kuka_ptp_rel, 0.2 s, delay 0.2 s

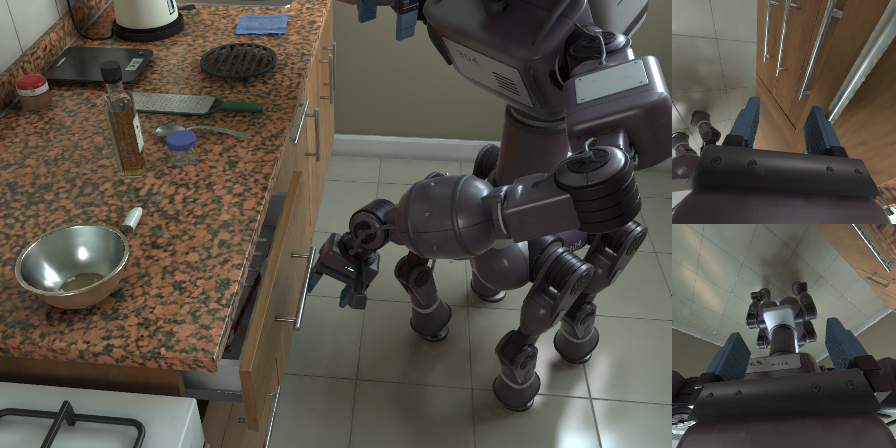R joints 138 65 -55 135 -53 99 -73, 451 -86 357, 0 0 -100, 0 -100 0, 94. L joints 114 64 -97 104 71 -39 120, 753 117 12, 32 -34 -88, 62 -63 47, 56. Torso joints 88. Camera 1300 835 880, -48 -61 -62, -78 63 -1

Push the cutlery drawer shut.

R: PTP_REL {A1 0.04, A2 -0.03, A3 0.00, A4 0.02, A5 0.03, A6 -0.01, A7 0.06}
L: PTP_REL {A1 0.25, A2 -3.10, A3 0.78, A4 -3.99, A5 2.03, A6 -0.58, A7 -1.85}
L: GRIP(56.4)
